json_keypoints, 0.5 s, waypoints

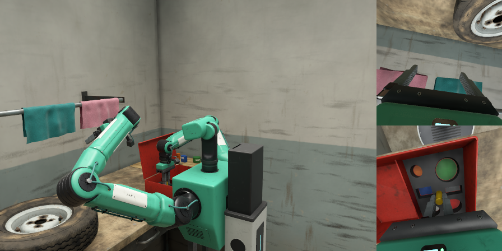R 404 -138 57, 0 0 -100, 0 100 0, 17. L 455 262 384, 87 0 -50, -1 100 -1, 110. Base. Camera -548 1106 656, 53 -83 -17, -84 -54 -2
{"right": {"points": [403.6, -137.6, 176.5, 403.7, -156.2, 56.5, 403.7, -119.1, 56.5]}, "left": {"points": [351.1, 261.4, 444.0, 454.7, 326.8, 384.0, 455.6, 196.8, 384.8]}, "base": [0.0, 0.0, 0.000]}

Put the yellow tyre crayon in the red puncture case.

{"right": {"points": [403.4, -137.7, 174.8, 403.5, -161.9, 54.9, 403.4, -113.8, 54.8]}, "left": {"points": [351.6, 261.4, 443.7, 455.2, 326.8, 383.6, 456.2, 196.8, 384.5]}}
